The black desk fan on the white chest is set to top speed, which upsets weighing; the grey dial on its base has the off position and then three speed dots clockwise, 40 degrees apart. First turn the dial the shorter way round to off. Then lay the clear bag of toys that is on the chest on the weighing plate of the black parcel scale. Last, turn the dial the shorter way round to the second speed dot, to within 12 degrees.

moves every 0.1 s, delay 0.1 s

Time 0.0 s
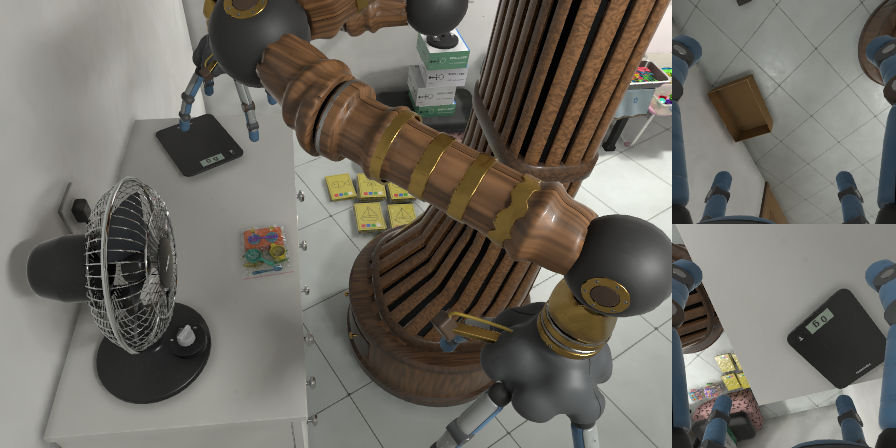C548 R439674492495600493442502581195t500390679i609500679m500609679r391500679e542598465 L552653310493600498449498586196t500610679i610500679m500390679r390500679e480569381

R501499501 L501499501
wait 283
Lt500491504i495500502m500505502r505500502
Lt500455512i483498507m500517507r517499507
Lt500417508i445496512m499555512r555498512
Lt500392487i433495509m499567509r567497509
Lt500409472i437497502m499563502r563497502
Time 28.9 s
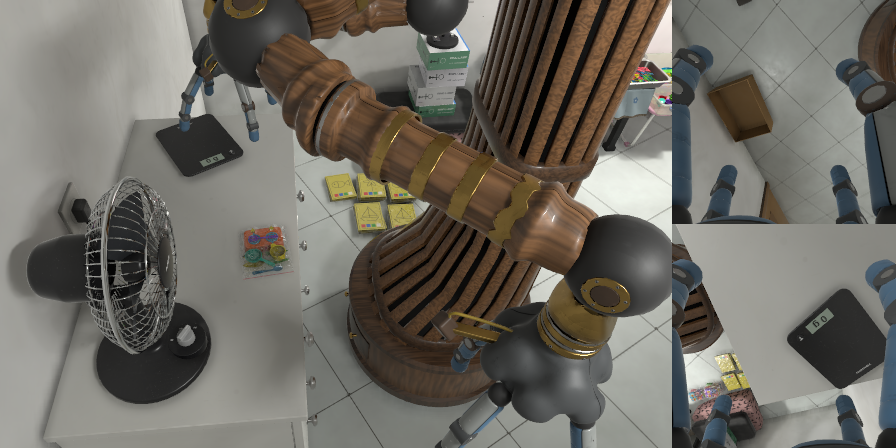C548 R439674492495600493442502581195t500390679i609500679m500609679r391500679e542598465 L552653310493600498449498586107t500547691i579497689m500421689r421499689e480569381

Li465498498m500536498r535498498
Lt500480487i493499500m500507500r507499500
Lt500494495i500500499m500499500r499500500
Lt500505503i496502490m500504490r505501491
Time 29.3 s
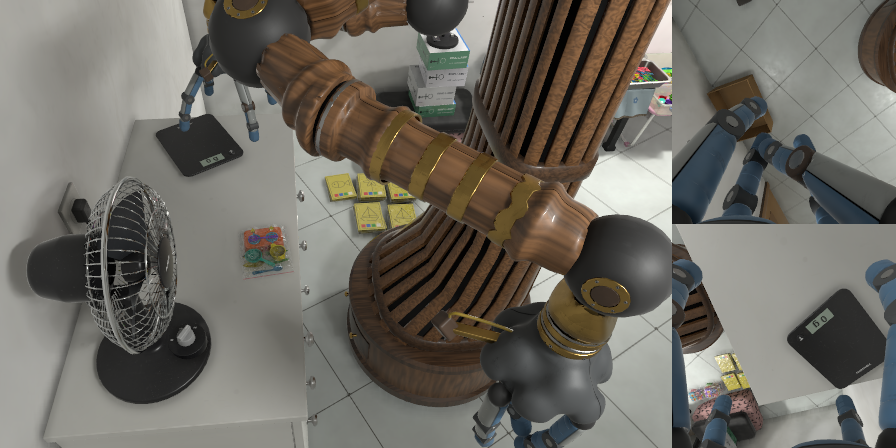C548 R439674492495600493442502581195t500390679i609500679m500609679r391500679e542598465 L552653310493600498449498586000t500476664i536495690m499465690r464496690e480569381

Lt500515511i492504469m501508469r508503468
Lt500521514i500505450m501500449r503503450
Li507503456m501495456r493502454
Lt500511506i510502474m500498472r489501474
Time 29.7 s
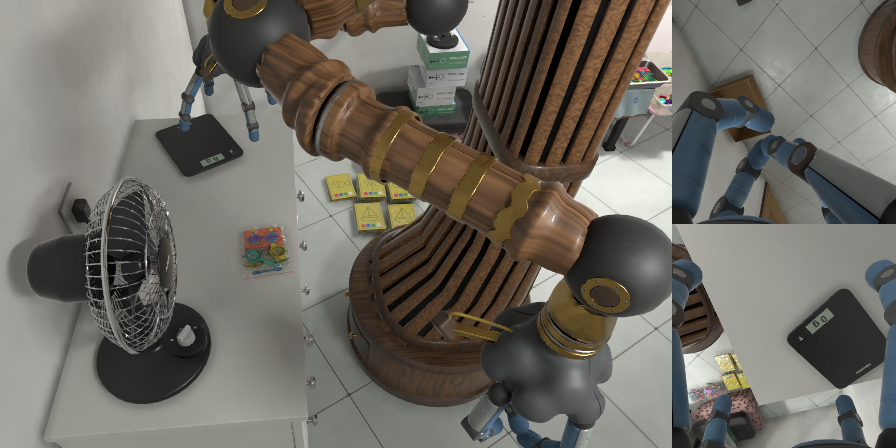C548 R439674492495600493442502581195t500390679i609500679m500609679r391500679e542598465 L552653310493600498449498586000t500491674i526499649m500472652r476499650e480569381

Lt500506503i505500491m500496489
Li503500497m500497496r496501497
Lm500498497
L500499503i501500499
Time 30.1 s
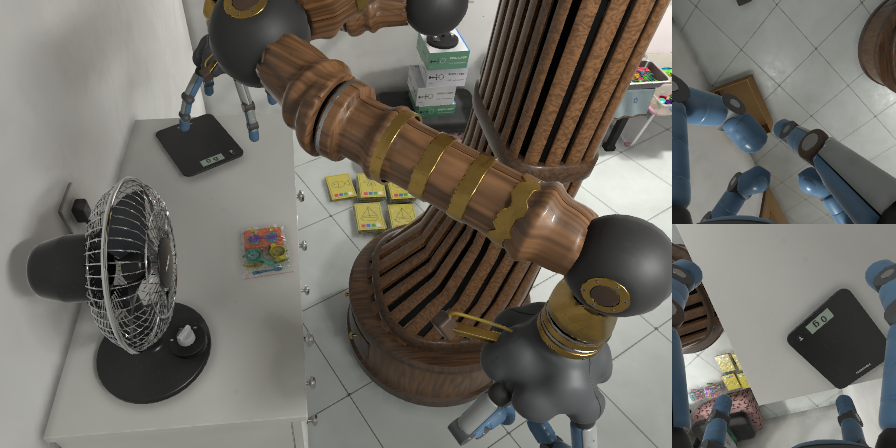C548 R439674492495600493442502581195t500390679i609500679m500609679r391500679e542598465 L552653310493600498449498586014t500500679i533500633m500466633r466500633e480569381

L492503508500499502500
L483507515500498504500
L473512523500497505500
L466515529500496507500e485494526
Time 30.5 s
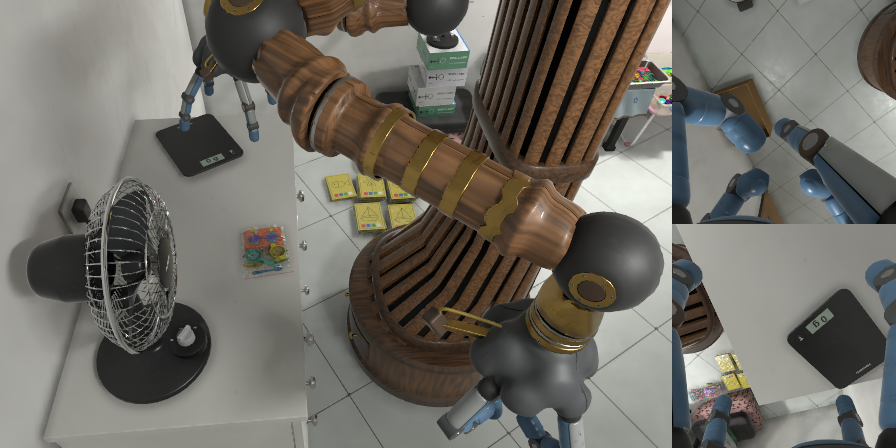C548 R439674492495600493442502581195t500390679i609500679m500609679r391500679e542598465 L546656315489599498447497585014t500500679i534500632m500466633r466500632e476569387

L463516532500495508500e485491527
L463517531500495508500e486492527
L462517530501495509500e487492526
L462517530501495509500e489492525
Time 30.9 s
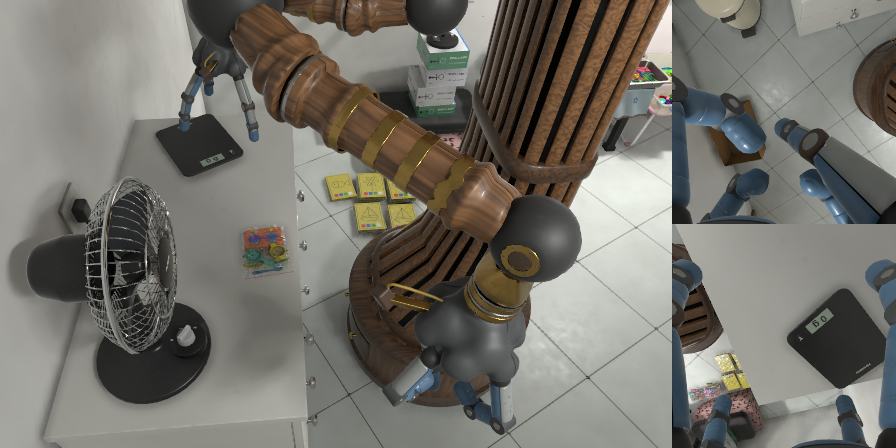C548 R439674492495600493442502581195t500390679i609500679m500609679r391500679e542598465 L528664328478598496442490581014t500500679i534500632m500466633r466500632e470565399

L462517530501495509500e490491524
L463518530501495509500e492492521
L463518530502495510500e493492518
L461517530502495511500e494493517
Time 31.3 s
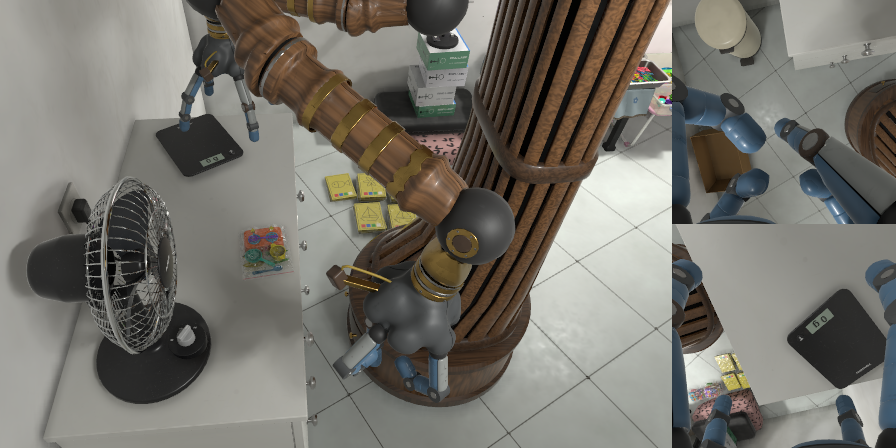C548 R439674492495600493441502581195t500390679i609500679m500609679r391500679e542598465 L510672340465594495437481576014t500500679i534500632m500466633r466500632e466562409

L462518529502494511500e495494515
L462518529502494511500e497496512
L461518528503494512500e498506519
L460519528503494512500e501523535
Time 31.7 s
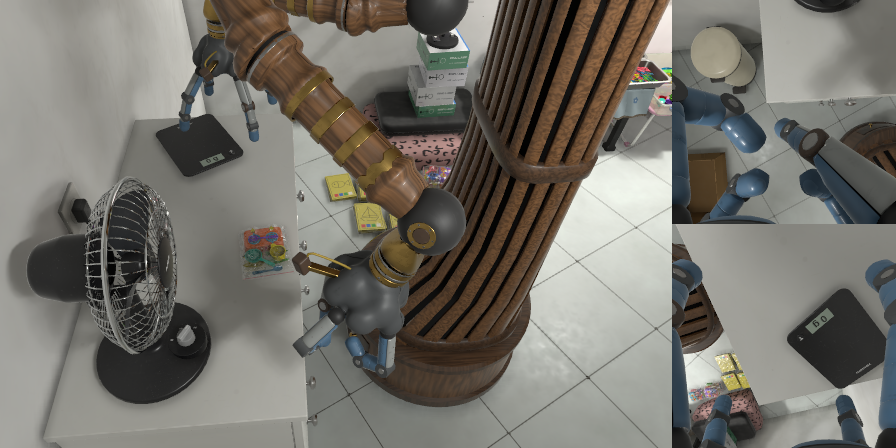C548 R439674492495600493442502581195t500390679i609500679m500609679r391500679e542598465 L492680353451587494435468569014t500500679i534500632m500466633r466500632e464561417

L461519527503494513500e505534544
L461520527504494515500e509538544
L461521525505493517500e513539539
L461521523506493518500e517540535
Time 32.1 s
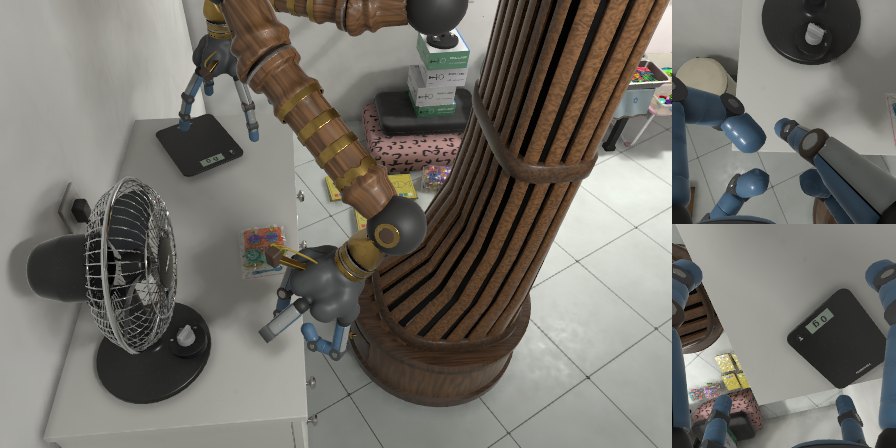C548 R439674492495600493442503581195t500390679i609500679m500609679r391500679e542598465 L473689364435575493437451560014t500500679i534500632m500466633r466500632e467576435

L461521519507492520500e520541528
L463522516507492521500e523541521
L470518511505495515500e520533517
L480512505503498508500e515522513
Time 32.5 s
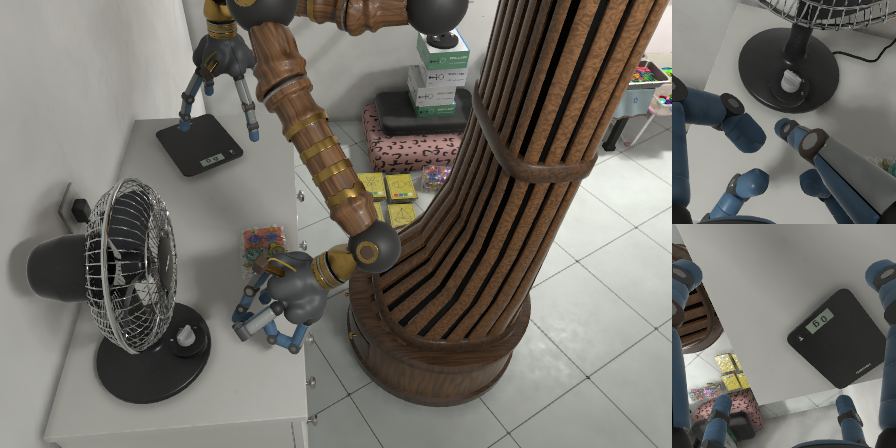C548 R439674492495600493441502581195t500390679i609500679m500609679r391500679e542598464 L455698371417555492448429547014t500500679i534500632m500466633r466500632e476592446

L490505502e508511507
Le503504503
hold
hold
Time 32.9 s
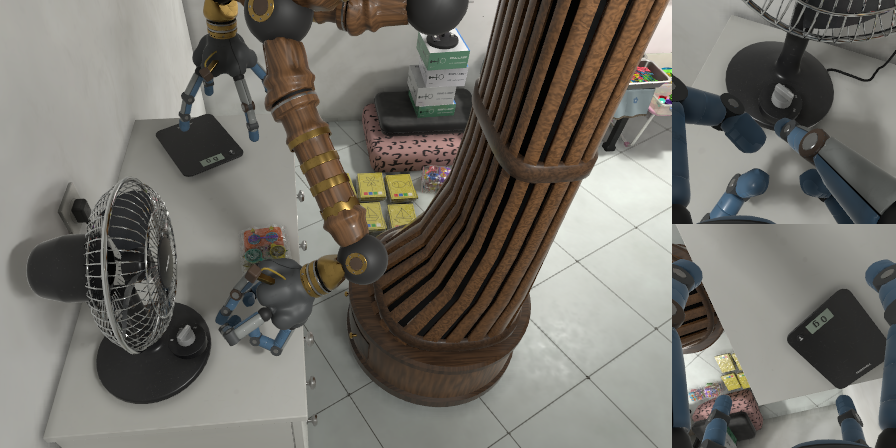C548 R439674492495600493442503581195t500390679i609500679m500609679r391500679e542598464 L451701372415552492451426545014t500500679i534500632m500466633r466500632e478595448

hold
hold
hold
hold
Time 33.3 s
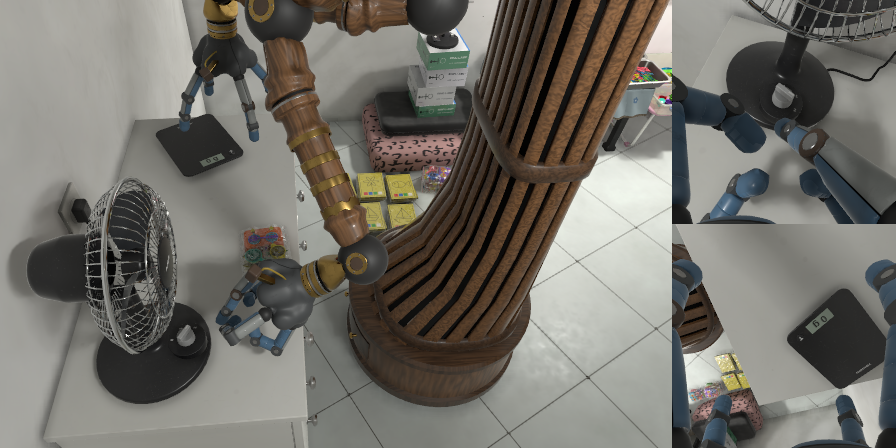C548 R439674492495600493442502581195t500390679i609500679m500609679r391500679e542598464 L451701372415552492451426546014t500500679i534500632m500466633r466500632e478595448

hold
hold
hold
hold
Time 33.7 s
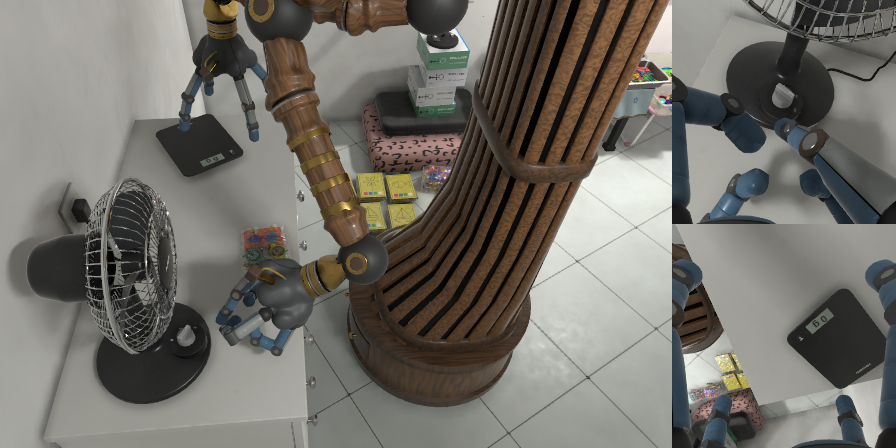C548 R439674492495600493442503581195t500390679i609500679m500609679r391500679e542598464 L451701372415552492451426546014t500500679i534500632m500466633r466500632e478595448

hold
L501498502
hold
L501499501
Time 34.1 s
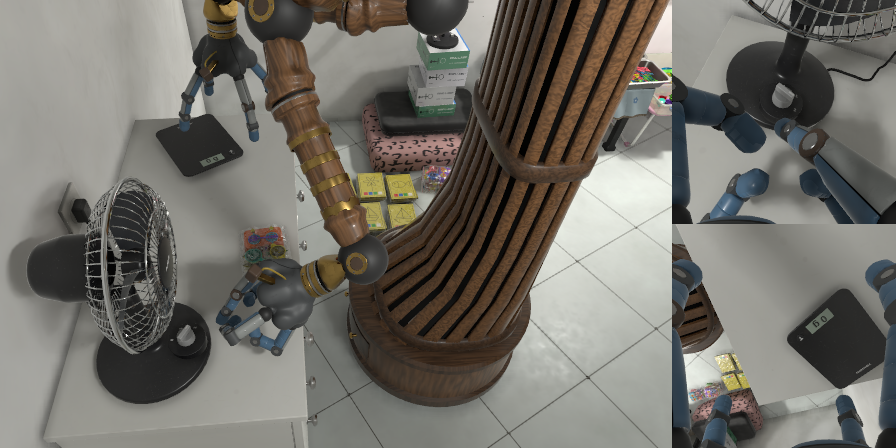C548 R439674492495600493442502581195t500390679i609500679m500609679r391500679e542598464 L451700372415552492451426546014t500500679i534500632m500466633r466500632e478595448

hold
hold
hold
hold
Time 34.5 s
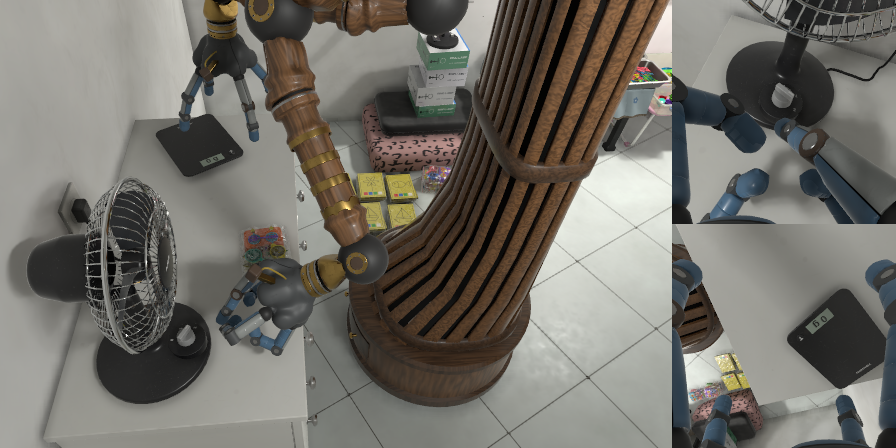C548 R439674492495600493442502581195t500390679i609500679m500609679r391500679e542598464 L451701372415552492451426546014t500500679i534500632m500466633r466500632e478595448

hold
hold
hold
hold
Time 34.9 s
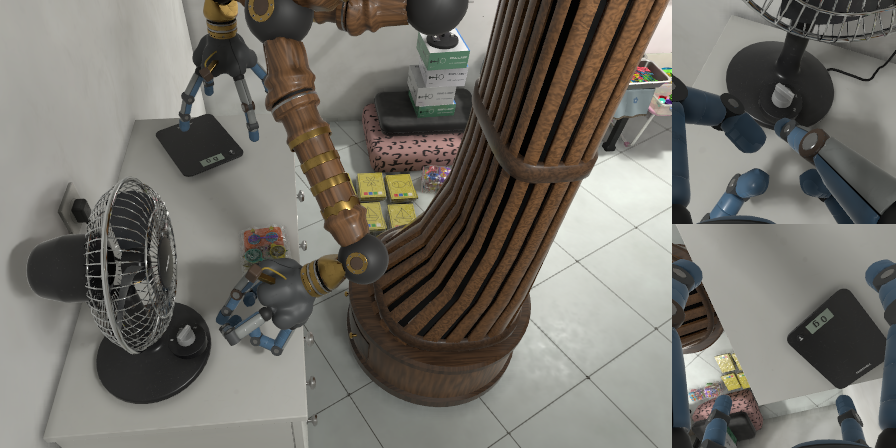C548 R439674492495600493442503581195t500390679i609500679m500609679r391500679e542598464 L451701372415552492451426546014t500500679i534500632m500466633r466500632e478595448

hold
hold
L492504500e505506505
L482509498e509512509
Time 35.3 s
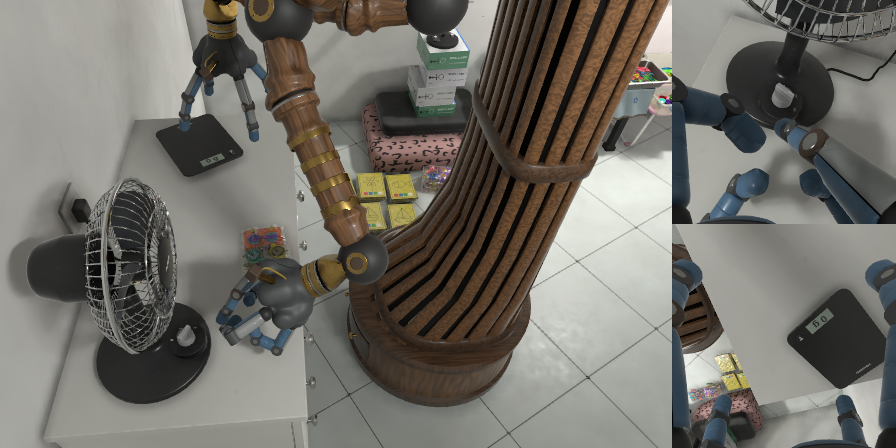C548 R439674492495600493442502581195t500390679i609500679m500609679r391500679e542598464 L450701372415552492451426545014t500500679i534500632m500466632r466500632e479596449

L477512498500501500500e507510503
L477511499
L482509501499500500500
L487505504
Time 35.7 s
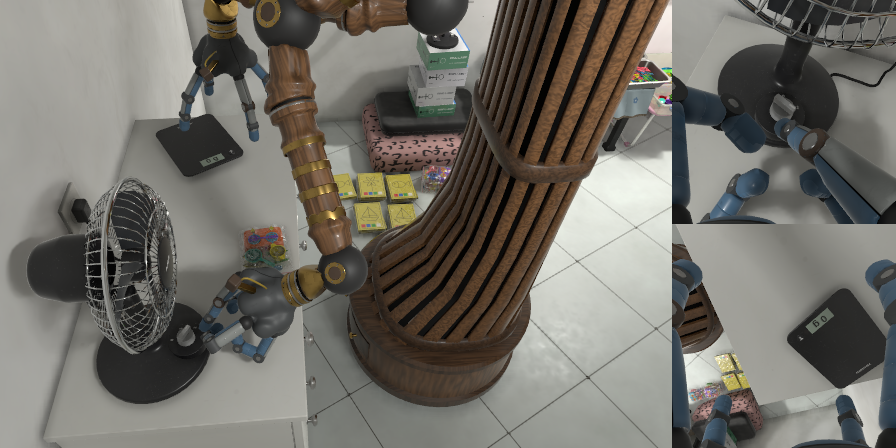C548 R439674492495600493442502581195t500390679i609500679m500609679r391500679e542598464 L440706371414551493452425546014t500500679i534500632m500466632r466500632e481599449

L492501506
L494499507
L495499507
L493499507
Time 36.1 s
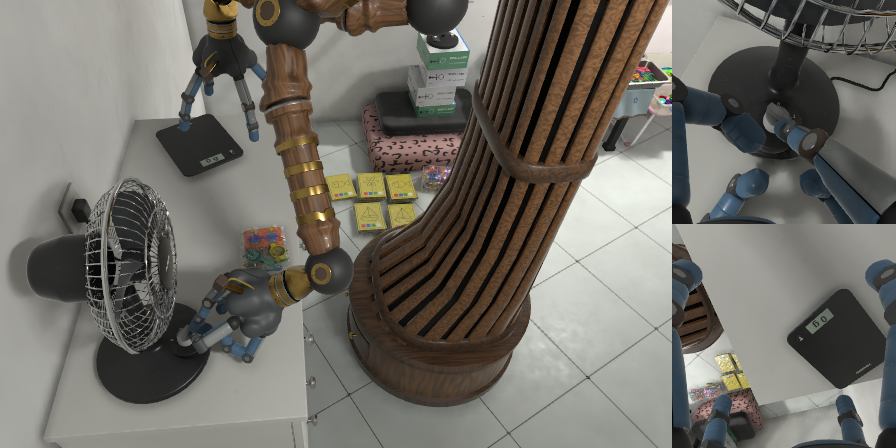C548 R439674492495600493441503581195t500390679i609500679m500609679r391500679e542598464 L437708373415552492451426546012t500497677i534500632m500466632r466500632e480598451

L492499506t500504502
L490499505
L490499502t500506503
L491499500t500507504
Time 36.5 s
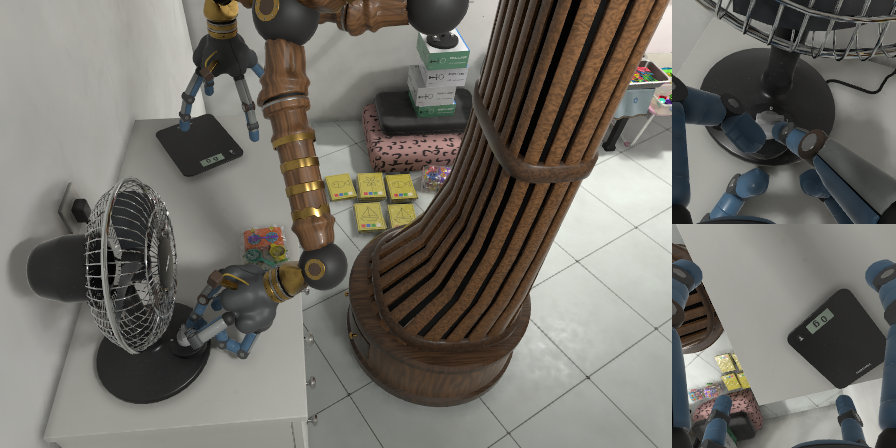C548 R439674492495600493442502581195t500390679i609500679m500609679r391500679e542598465 L433708374415552493451426546012t500497677i534500632m500466632r466500632e480597452

L492498497
L495499495t500502501
L497499497
hold
